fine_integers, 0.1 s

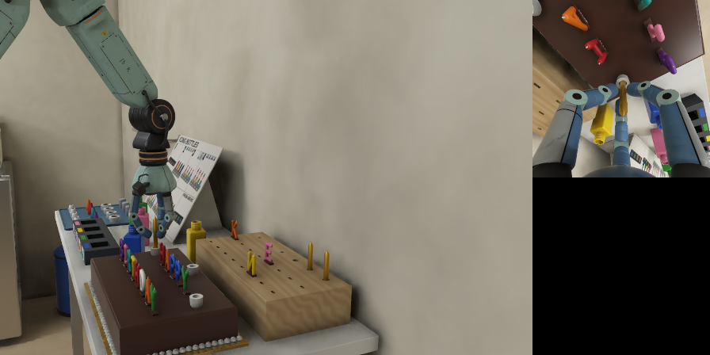R 419 151 121, 2 2 -100, -47 88 1, 15, tips 0 -13 146, 14 9 146, -13 8 146. Base. Camera 175 -924 433, 42 89 -17, 91 -42 2
41854,15126,12138,-7524,30257,272,1464,0,-1348,14637,1427,878,14617,-1348,809,14623,0,0,0

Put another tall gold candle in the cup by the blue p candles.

41848,15125,12158,-7523,30256,271,2304,0,-2020,14639,1627,978,14617,-1648,909,14623,-1,-13,-1
